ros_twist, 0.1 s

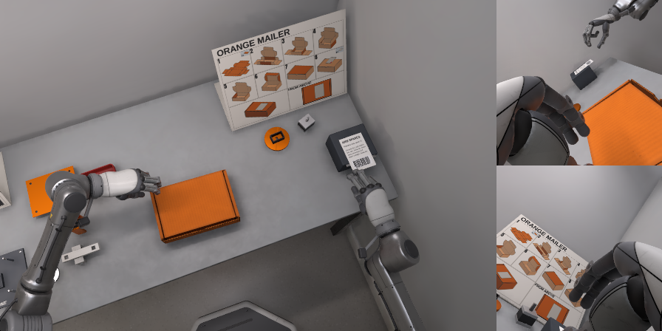R 456 -504 924, 74 1 -67, 67 0 74, 29, tips 15 30 133, 25 75 135, 7 76 135, -11 44 71. L 623 58 937, -2 -34 -94, 5 94 -34, 31, tips 15 -27 134, 25 -74 135, 7 -75 135, -11 -43 71. Base. Camera 237 -107 2099, 30 -10 -95, -33 -94 0

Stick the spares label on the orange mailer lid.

right_twist: {linear: {x: 0.000, y: -0.183, z: -0.081}, angular: {x: 0.01, y: -0.33, z: 0.02}}
right_gripper: {position: 0.027}
right_thumb: {thumb_x: 0.004, thumb_y: 0.036, thumb_z: -0.009}
right_index: {index_x: 0.000, index_y: -0.020, index_z: -0.007}
right_middle: {middle_x: 0.000, middle_y: -0.013, middle_z: -0.007}
right_ring: {ring_x: 0.000, ring_y: 0.000, ring_z: 0.000}
left_twist: {linear: {x: 0.000, y: -0.003, z: 0.000}, angular: {x: 0.00, y: 0.00, z: 0.00}}
left_gripper: {position: 0.032}
left_thumb: {thumb_x: 0.000, thumb_y: 0.000, thumb_z: 0.000}
left_index: {index_x: 0.000, index_y: 0.000, index_z: 0.000}
left_middle: {middle_x: 0.000, middle_y: 0.000, middle_z: 0.000}
left_ring: {ring_x: 0.000, ring_y: 0.000, ring_z: 0.000}
cmd_vel: {linear: {x: 0.000, y: 0.000}, angular: {z: 0.00}}
